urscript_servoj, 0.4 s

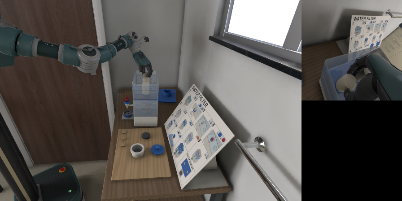R joints 68 21 -53 56 24 -103 109, 709 -241 266, 14 11 -98, 4 -99 -11, 33, tips 12 22 124, 24 70 126, 6 70 125, -9 40 59, -21 39 54. Torso joints 795. Base. Camera 138 -1043 628, 53 70 -49, 80 -60 0
servoj([1.1814, 0.3721, -0.9191, 0.9730, 0.4189, -1.8021, 1.8940])
rq_move(166)
set_thumb([0.012, 0.022, 0.124])
set_index([0.024, 0.070, 0.126])
set_middle([0.006, 0.070, 0.125])
set_ring([-0.009, 0.040, 0.059])
set_little([-0.021, 0.039, 0.054])
set_torso([0.795])
set_base([0.000, 0.000, 0.0000])

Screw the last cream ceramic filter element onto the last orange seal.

servoj([1.1641, 0.4579, -0.9539, 1.0903, 0.4843, -1.6987, 1.6953])
rq_move(158)
set_thumb([0.013, 0.020, 0.124])
set_index([0.024, 0.071, 0.126])
set_middle([0.006, 0.071, 0.125])
set_ring([-0.009, 0.040, 0.060])
set_little([-0.021, 0.039, 0.055])
set_torso([0.794])
set_base([0.000, 0.000, -0.0002])
